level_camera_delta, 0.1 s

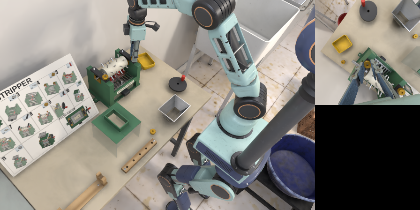R -3 802 871, -1 100 0, 27 0 -96, 23. Base. Camera 1749, 11 80 60, 99 -13 0

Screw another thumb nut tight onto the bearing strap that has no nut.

R500502500500554499491 B500500500
